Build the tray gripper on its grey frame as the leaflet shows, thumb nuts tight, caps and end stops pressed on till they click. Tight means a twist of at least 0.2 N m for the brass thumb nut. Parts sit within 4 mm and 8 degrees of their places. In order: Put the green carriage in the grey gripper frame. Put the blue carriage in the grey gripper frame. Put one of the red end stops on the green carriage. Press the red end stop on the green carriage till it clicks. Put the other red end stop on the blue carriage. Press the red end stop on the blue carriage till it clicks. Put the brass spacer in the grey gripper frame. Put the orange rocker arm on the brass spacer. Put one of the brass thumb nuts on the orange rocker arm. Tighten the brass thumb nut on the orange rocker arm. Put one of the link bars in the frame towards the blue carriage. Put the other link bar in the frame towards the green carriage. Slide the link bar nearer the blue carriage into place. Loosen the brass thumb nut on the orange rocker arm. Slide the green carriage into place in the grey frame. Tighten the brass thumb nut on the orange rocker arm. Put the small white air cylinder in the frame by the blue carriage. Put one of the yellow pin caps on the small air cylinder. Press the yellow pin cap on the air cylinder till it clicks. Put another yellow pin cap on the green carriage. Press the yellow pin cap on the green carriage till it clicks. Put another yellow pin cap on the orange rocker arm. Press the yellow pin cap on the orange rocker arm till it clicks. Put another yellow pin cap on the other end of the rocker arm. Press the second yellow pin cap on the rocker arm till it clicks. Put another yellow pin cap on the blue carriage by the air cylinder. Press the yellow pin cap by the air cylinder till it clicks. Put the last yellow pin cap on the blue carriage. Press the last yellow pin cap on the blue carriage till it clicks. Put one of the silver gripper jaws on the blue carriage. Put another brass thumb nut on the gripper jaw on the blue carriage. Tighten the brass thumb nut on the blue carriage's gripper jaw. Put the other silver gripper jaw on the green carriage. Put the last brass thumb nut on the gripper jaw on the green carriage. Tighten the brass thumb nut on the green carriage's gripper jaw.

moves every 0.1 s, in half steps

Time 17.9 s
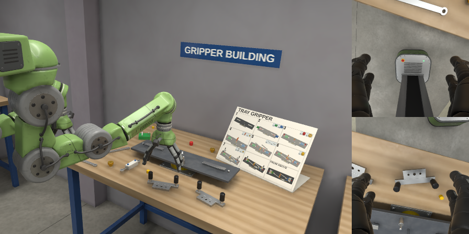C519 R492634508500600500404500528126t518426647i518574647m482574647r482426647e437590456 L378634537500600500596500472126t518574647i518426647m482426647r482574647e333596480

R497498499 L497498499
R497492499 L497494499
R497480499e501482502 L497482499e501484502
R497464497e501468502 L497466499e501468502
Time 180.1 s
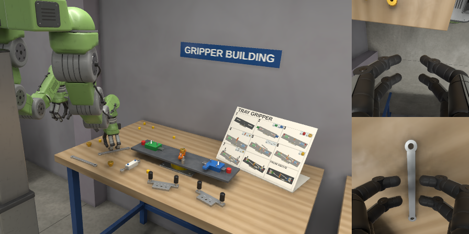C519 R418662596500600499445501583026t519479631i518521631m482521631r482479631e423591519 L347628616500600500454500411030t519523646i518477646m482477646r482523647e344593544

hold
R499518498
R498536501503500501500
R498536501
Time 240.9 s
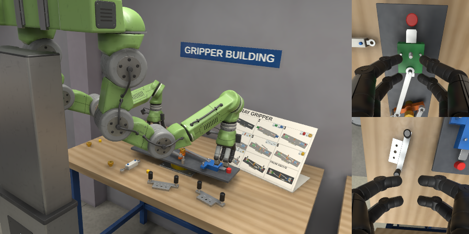C519 R552628501500600500541500591023t519481631i518519630m482519630r482480630e488592467 L477639588500600500553500585032t518524647i518477647m482476647r482523647e418586539

L496504500t500517500i500482500m500482500r500518500
L497504499t500516500i500483500m500483500r500517500
L497504499
L497504499
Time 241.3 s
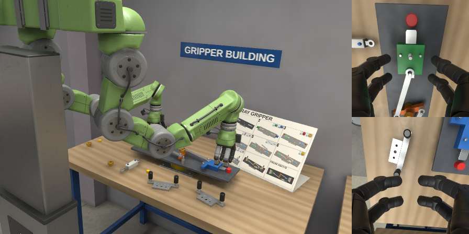C519 R552628501500600500541500591023t519481631i518519630m482519630r482480630e488592467 L477641588500600500553500585067t518542647i518459647m482458647r482541647e418587539

L496506500
L496506500
L497506499
L497516499
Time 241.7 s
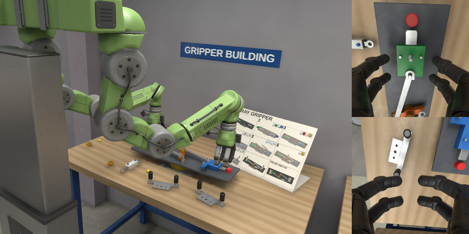C519 R552628501500600500541500591023t519481631i518519630m482519630r482480630e488592467 L477642588500600500553500585069t518543647i518457647m482457647r482543647e418587539

L497526499
L497532499
L498530501
L496524502
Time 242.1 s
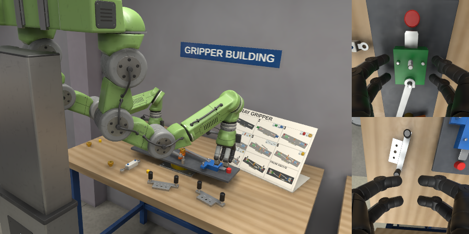C519 R552628501500600500541500591023t519481631i518519630m482519630r482480630e488592467 L477649588500600500553500585069t518543647i518457647m482457647r482543647e418589539

L497516499
hold
L497500499
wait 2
Lt500495500i500505500m500505500r500495500
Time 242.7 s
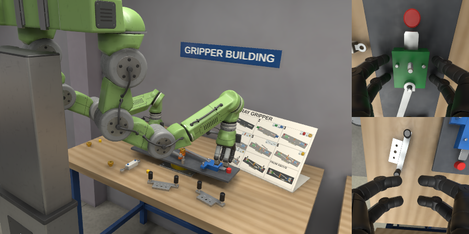C519 R552628500500600500541500591023t519481631i518519630m482519630r482480630e488592467 L477651588500600500553500585069t518543647i518457647m482457647r482543647e417590539

hold
Lt500495500i500505500
Lt500495500i500505500m500505500r500495500
Lt500495500i500505500m500505500r500495500
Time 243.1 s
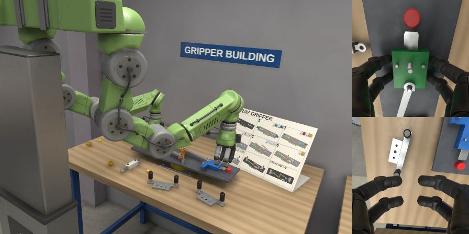C519 R552628501500600500541500591023t519481631i518519630m482519630r482480630e488592467 L477651588500600500553500585058t518537647i518463647m482462647r482538647e417590539

Lt500495500i500505500m500505500r500495500
Lt500495500i500505500m500505500r500495500
Lt500499500i500501500m500502500r500499500
Lt500493498i500510498m500510498r500490498
Lt500487496i500520495m500520495r500481495
Lt500482495i500526493m500526493r500475493
hold
Li500524494
hold
L496498500
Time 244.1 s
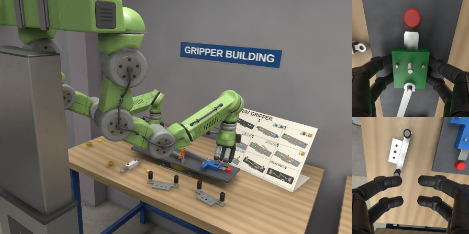C519 R552628501500600500541500591023t519481631i518519630m482519630r482480630e488592467 L477651588500600500553500585050t518533646i518467646m482467647r482533646e417590539

L494498500
L490498502
L491498504
L489498505
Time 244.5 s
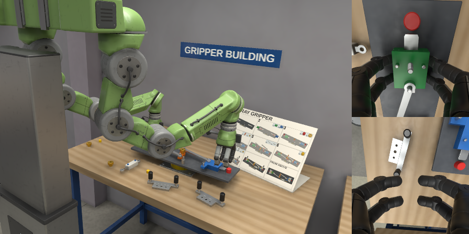C519 R552628501500600500541500591023t519481631i518519630m482519630r482480630e488592467 L476651589500600500553500585050t518533646i518467646m482467647r482533646e417590539

L489498505
L491498504
L491498504
L490498502
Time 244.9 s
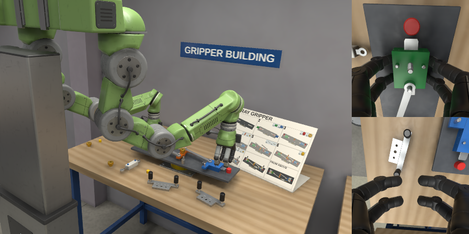C519 R552628500500600500541500591023t519481631i518519630m482519630r482480630e488592467 L475651590500600500553500585050t518533646i518467646m482467647r482533646e416590539

L494498500
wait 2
Lt500491499i500512498m500512498r500488498
Lt500499500i500500501m500500501r500499500
Lt500501500i500499500m500499500r500501500
Lt500501500i500499500m500499500r500501500
Lt500502500i500498500m500498500r500502500
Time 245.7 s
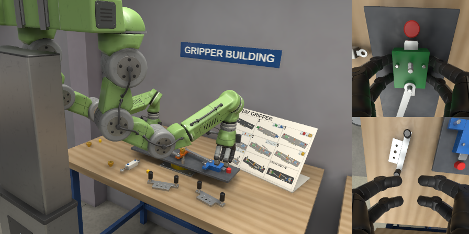C519 R552628501500600500541500591023t519481631i518519630m482519630r482480630e488592467 L474651590500600500553500585056t518536647i518464647m482464647r482536647e416590539

Lt500502500i500498500m500498500r500502500
Lt500506500i500494500m500494500r500507500
Li500495500r500505500
hold
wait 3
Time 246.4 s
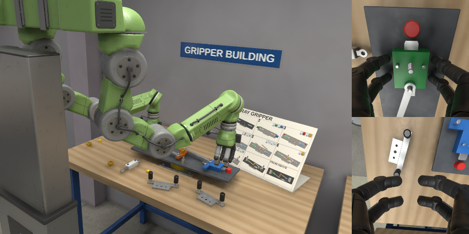C519 R552628501500600500541500591023t519481631i518519630m482519630r482480630e488592467 L474651590500600500553500585066t518541647i518459647m482459647r482541647e416590539

L497470499
L494442500501496502500
L477420503501484502500
L457412505500472500500
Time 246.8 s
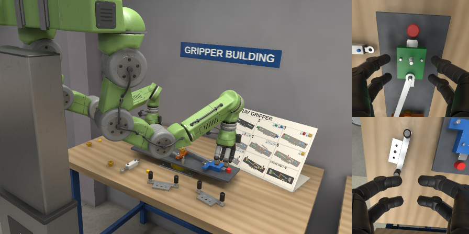C519 R552628501500600500541500591023t519481631i518519630m482519630r482480630e488592467 L473641590500600501549500587066t518541647i518459647m482459647r482541647e415588539

L429424512500464500500
L405446516498462501500
L393470519498462501500
L387486521498462501500
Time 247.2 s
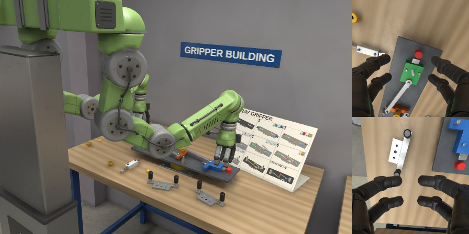C519 R552628500499600500541500591023t519481631i518519630m482519630r482480630e488592467 L455628593501600501524499597066t518541647i518459647m482459647r482541647e405587537

L387496521499462503500
L387498520499462503500
L387500520499462503500
L387500520499462503500
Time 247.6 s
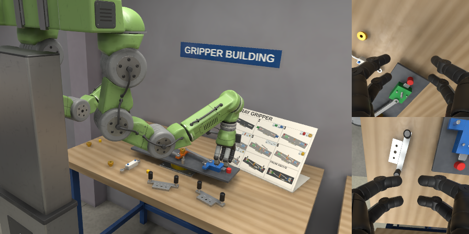C519 R552628501500600500541500591023t519481631i518519630m482519630r482480630e488592467 L431628598501600501496499600066t518541647i518459647m482459647r482541647e395589534

L385500520499462503500
L385500520498462501500
L387500521500462500500
L389500521501462502500
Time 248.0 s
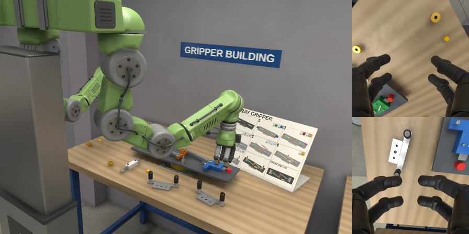C519 R552628501500600500541500591023t519481631i518519630m482519630r482480630e488592467 L407628603501600500468500595066t518541647i518459647m482459647r482541647e387590532

L390500518499464503500
L397498518499466503500
L419498513501472502500
L445500508501482502500
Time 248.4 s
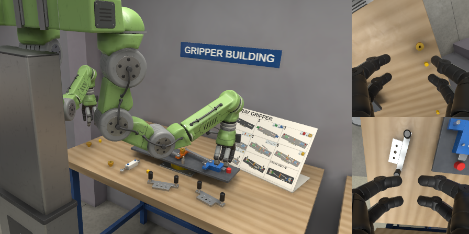C519 R552628501500600500541500591023t519481631i518519630m482519630r482480630e488592467 L387628607501600500446500584066t518541647i518459647m482459647r482541647e381590534

L471500504501492502500
hold
hold
hold
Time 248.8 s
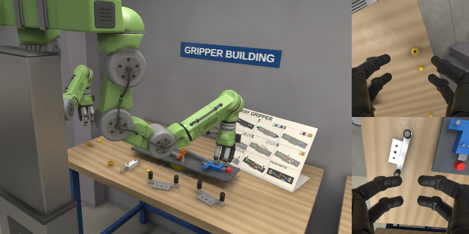C519 R552628501500600500541500591023t519481631i518519630m482519630r482480630e488592467 L383628608500600500443500582066t518541647i518459647m482459647r482541647e380590534

hold
hold
hold
L501500497
hold
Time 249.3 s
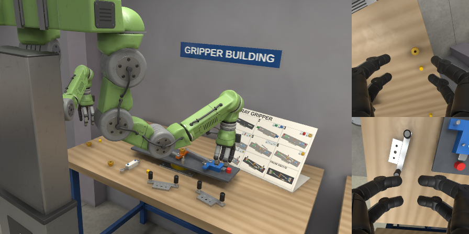C519 R552628501500600500541500591023t519481631i518519630m482519630r482480630e488592467 L383628607500600500443500582066t518541647i518459647m482459647r482541647e380590534

hold
hold
Rt500498502i500502503m500503503r500498503
Rt500488510i500513511m500514511r500487511 L497498499
Rt500468517i500533518m500534518r500467518
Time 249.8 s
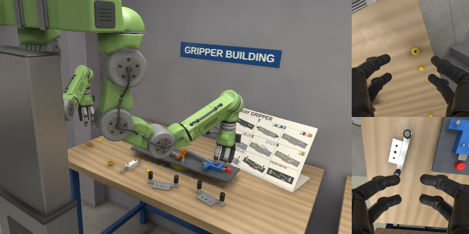C519 R552628501500600500541500591037t519474637i518527638m482527638r482473638e488592467 L383628607500600500443500582066t518541647i518459647m482459647r482541647e380590534

Rt500456514i500542514m500542514r500458514
Rt500463506i500537506m500537506r500463506
Rt500476499i500525498m500524499r500475498
Rt500488498m500513498r500487498
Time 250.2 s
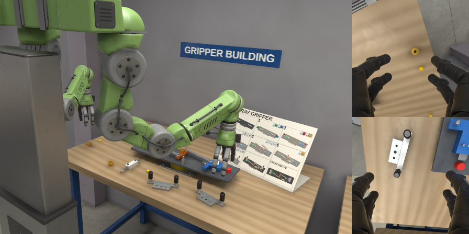C519 R552628501500600500541500591125t519429648i518570648m482570648r482430647e488592467 L383628607500600500443500582066t518541647i518459647m482459647r482541647e380590534

hold
hold
hold
R494498507500482500500t500509500i500494500m500495500r500506500
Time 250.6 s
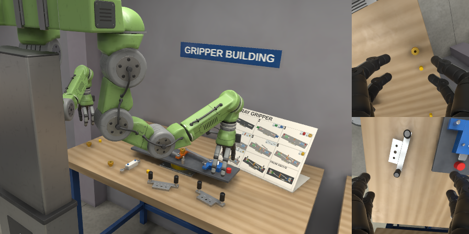C519 R552628501500600500540500592126t519426647i518573646m482573647r482426647e488592467 L383628607500600500443500582066t518541647i518459647m482459647r482541647e380590534

R487498516500464500500t500513500i500488500m500489500r500512500
R482500525500448500500t500512500i500488500m500489500
R480500530500438500500t500508500i500488500m500490500r500510500
R477498533502434499500t500506500i500488500m500489500r500510500
